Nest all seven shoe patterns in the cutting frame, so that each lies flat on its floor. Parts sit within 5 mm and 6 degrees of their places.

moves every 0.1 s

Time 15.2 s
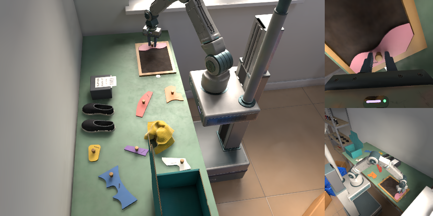C550 R486779621500600500405500531029e532662575

R502476492500501500500
R508478474502506499500
R513487454504512498511
R517495441505514498500
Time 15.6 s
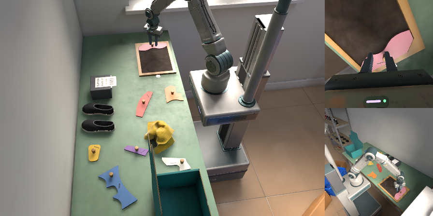C550 R489772611501600503408500539033e535654565

R518497439505515498500
R519499440504515497500
R518498439504515497500
R518498439504515496500
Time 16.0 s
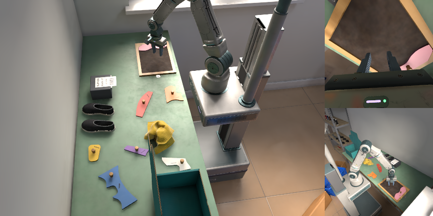C550 R496771586505599509418499557040e537645547

R518499439504515496500
R518499439504515496500
R519499439503515496500
R519498439503515496500
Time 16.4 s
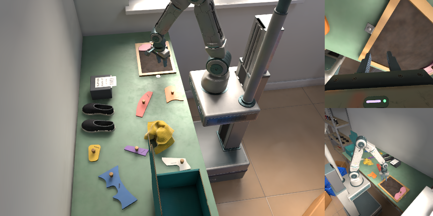C550 R503771561512598512432500573040e540640532

R518499439503515496500
R518499439503515495500
R519499439503515495500
R518499439502515495500
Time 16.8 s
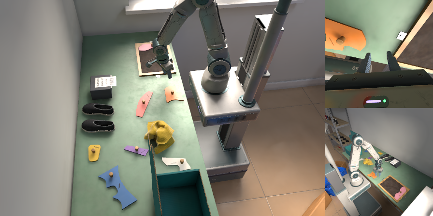C550 R511770536521597513448499586040e543638522

R517499442502514496500
R514499452501512496500
R510499464500509497500
R504500480
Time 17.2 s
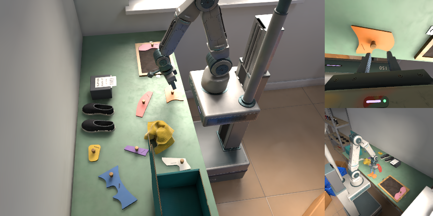C550 R517770516528595512463499593040e544638516

R501500493
hold
hold
hold
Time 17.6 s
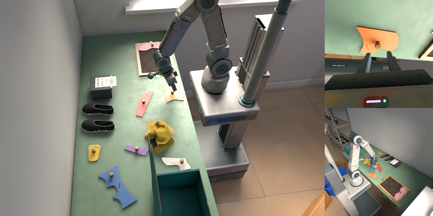C550 R518770515528595511464500593040e544638515

R499508499500501500500
R499517499
R500523499
R500523500
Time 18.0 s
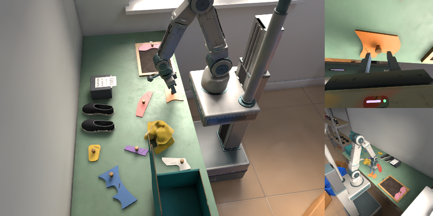C550 R517776514529595510465500594040e538640514

R501517500
R500510500
R500504500
hold
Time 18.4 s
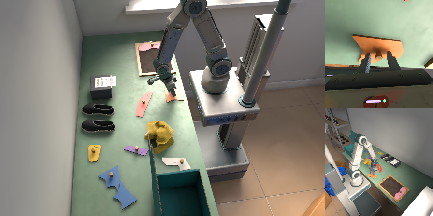C550 R518781514529595510465500594040e532643513

hold
R500500500500500500460
hold
hold
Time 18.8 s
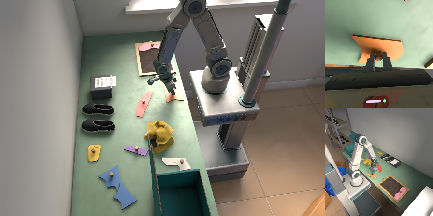C550 R518781514529595510465500594017e532643513

hold
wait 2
R500486503500503500500
R499473507500507500500
R498470518500519500500
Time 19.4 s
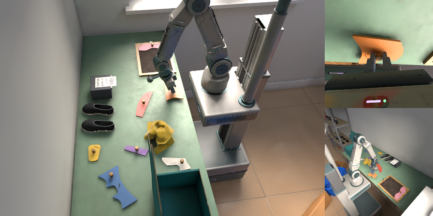C550 R517775515529595509469500595017e538640515

R496476528500530500500
R495485534500537499500
R495492535501538500500
R495497535501538500500
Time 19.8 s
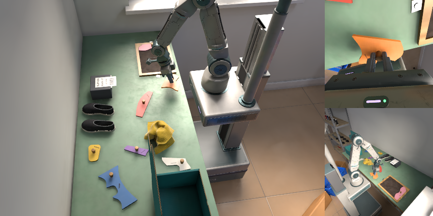C550 R516768528530595495516500599017e543638522

R494499536501538500500
R494500536500538500500
R493500536500538500500
R493500536500537500500
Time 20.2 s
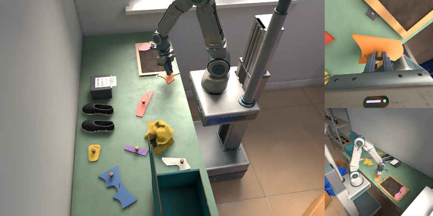C550 R513768543523595480565500576017e541639529

R492500537501537500500
R492500536501538500500
R492500536500538500500
R492500538500538500500
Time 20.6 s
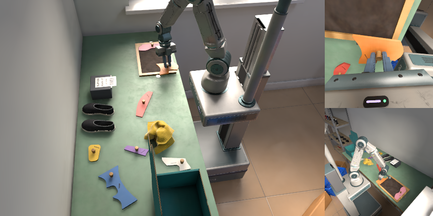C550 R510768558510595471595500532017e538641536

R492500538500538500500
R492500538501538500500
R491500538501537500500
R491500539501537500500
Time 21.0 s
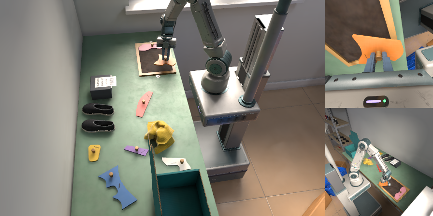C550 R506768574494595470598500479017e535644542

R492500540500538500500
R493501540500538500500
R493502540500538500500
R492504540501537500500
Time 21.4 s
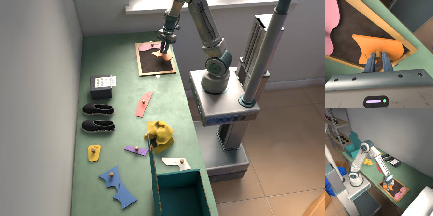C550 R503769590479595477573499432017e533647548

R493507538501535500500e487511510
R495513530501527500500
R496516519501518500500
R499512509501509500500
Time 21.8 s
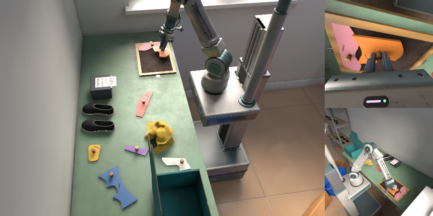C550 R501773603472595487541500409017e527652553

hold
hold
hold
R500503500500500501500
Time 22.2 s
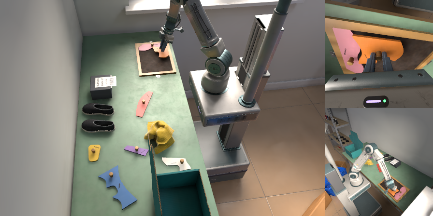C550 R501775603472595489538500408017e527652553

R500507501500500502500
R500509501
R499508500
R500506500
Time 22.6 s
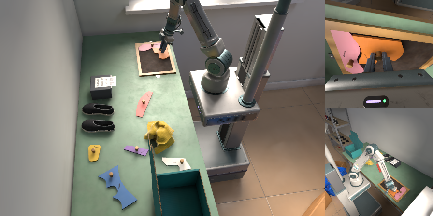C550 R501778604470595489538501408017e526654555

R501504502
R502502504
R502501504
hold
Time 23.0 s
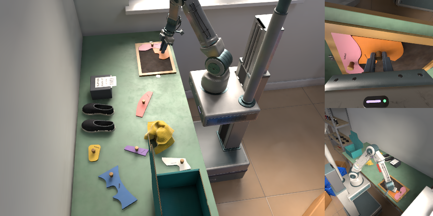C550 R501779605470595489538501408017e526655557

R501500501
hold
hold
R500500500500500500513
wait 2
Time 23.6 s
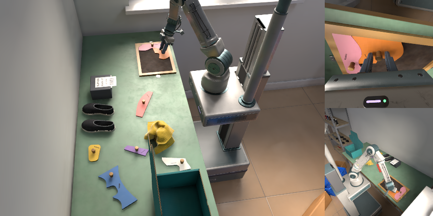C550 R501779605470595489538501408029e526655557

hold
R499493499
R498480498
R490476486500498499500
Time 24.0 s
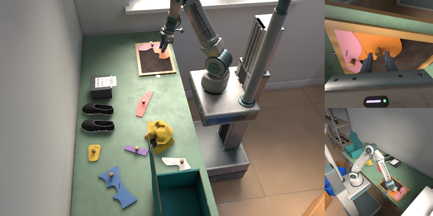C550 R501774605470595489538501408029e527653555

R476483467501494498500
R465494451501492497511
R463498446501491497500
R465500444501491497500
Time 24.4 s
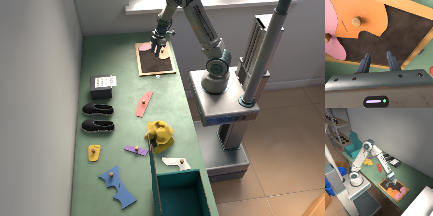C550 R488771585475596487548501412040e527649542

R466500443502490498500
R468500442502490498500
R471499442502490497500
R473500440501490497500
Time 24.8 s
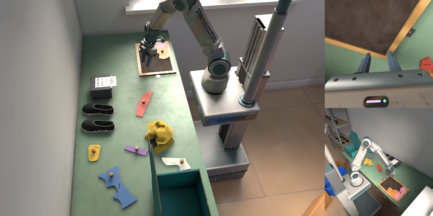C550 R475771561481597487560501420040e525647529

R474500439502491498500
R477500439502491498500
R480499438502490498500
R482499437502490498500
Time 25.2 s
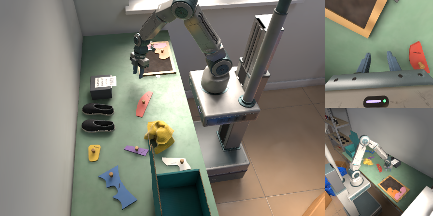C550 R466771536486598487570501429040e524647516

R484499437502490498500
R487500436502490498500
R489500436502490498500
R492500435502490498500
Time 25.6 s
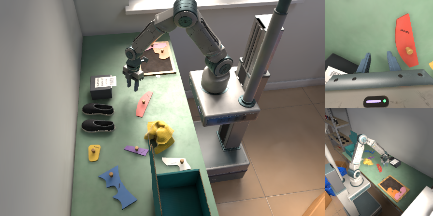C550 R461771509490599488580501440040e525649503

R494500435503490498500
R497500435503490498500
R499500435503490498500
R502499435502490498500
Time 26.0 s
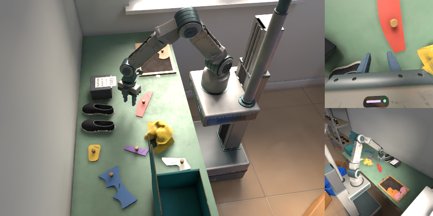C550 R460771483495600492588500452040e527652489

R505500435502490499500
R507500435502490499500
R509500435503490499500
R511499435503491499500
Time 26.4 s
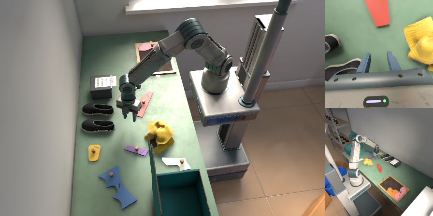C550 R463771456498600495593501465040e530656476

R514499436503491499500
R516500437502491499500
R517500438502491499500
R516500446502492499500
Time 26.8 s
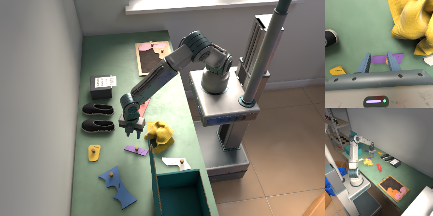C550 R470771430500600498597500477040e535662464

R513500458502494500500
R509500474501496500500
R504499488
hold
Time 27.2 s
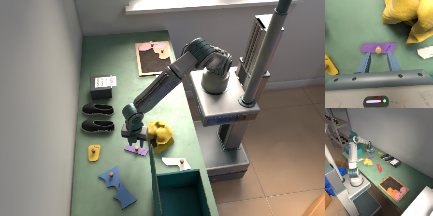C550 R473770420500600500598500481040e537666459

hold
hold
R500500500
R500502500
R500508500
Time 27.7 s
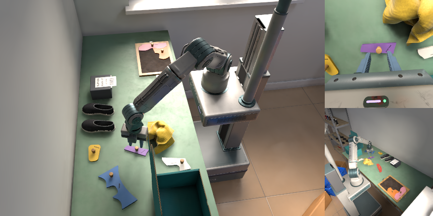C550 R473771421500600500598500481040e537666459

R500516501
R500521501
R500522500
R501517500
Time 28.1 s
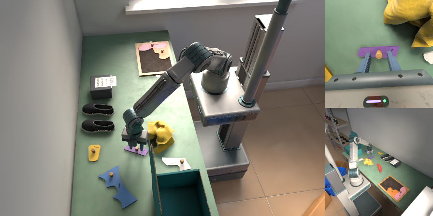C550 R473779421500600500598500481040e535669457

R500510501
R500504501
hold
hold
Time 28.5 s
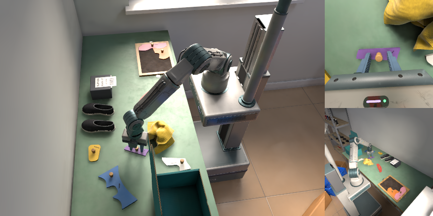C550 R473781421500600500598500481040e534671456

R500499500500500500460
hold
R500500500
hold
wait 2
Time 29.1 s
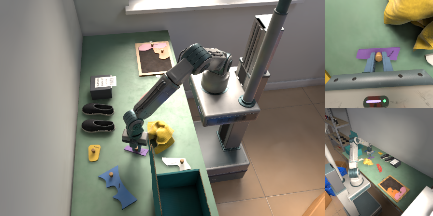C550 R473781421500600500598500481016e534671456

R500485500
R500468500
R500449500
R500443504500499500500
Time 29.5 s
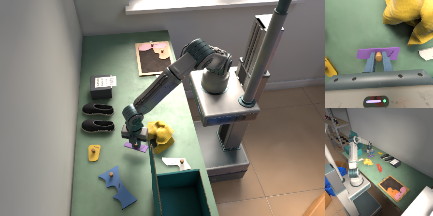C550 R473770421500600500598500481016e537665459

R499451521500493500500
R499466542500487500500
R499483558500482499500
R499493563500480499500
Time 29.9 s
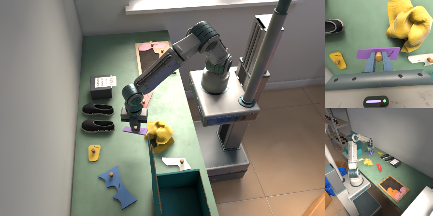C550 R473755435499600499600501497016e541654471

R499499566501479499500
R499500567501479500500
R500500567500479500500
R500500566500479499500
